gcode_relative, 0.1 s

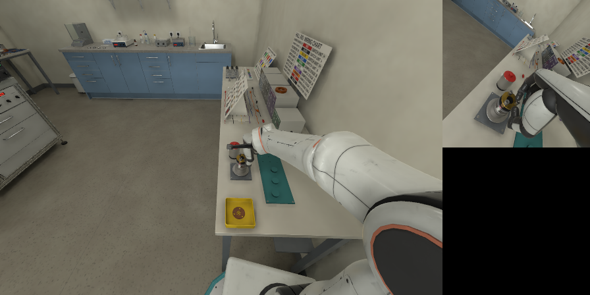R 573 178 112, 6 2 -100, 98 20 6, 7, tips 25 47 155, 25 89 158, 9 62 105, -14 57 94, -30 56 85. Camera 22 177 682, 72 17 -68, 23 -97 0

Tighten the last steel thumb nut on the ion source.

G91 G1 X-2.2 Y-4.9 Z-0.3 A0.0 B0.0 C0.0 S5.1
